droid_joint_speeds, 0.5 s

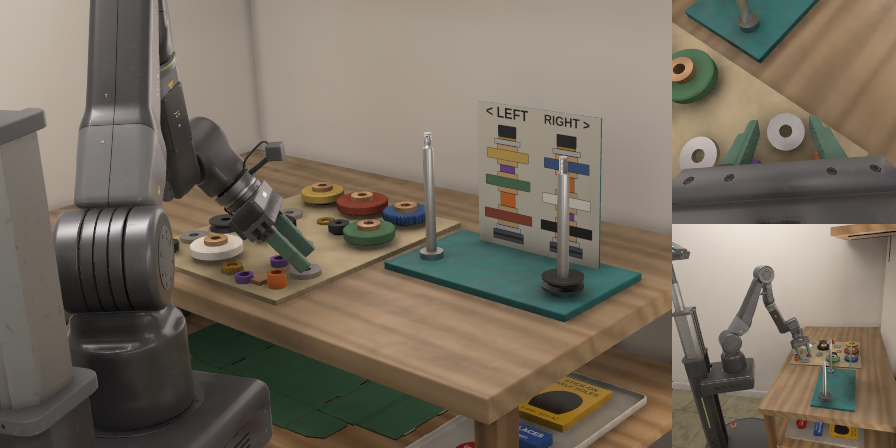R joints -20 43 114 -64 46 -33, 498 -25 39, 20 -61 -76, -95 -31 0, 59. Torso joints 471. Base. Camera -926 -705 617, 87 38 -32, 38 -92 -6

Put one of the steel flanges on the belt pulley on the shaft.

[0.01, 0.00, 0.00, -0.01, -0.01, 0.00, 0.47, 0.000, 0.000, 0.000, 0.000]
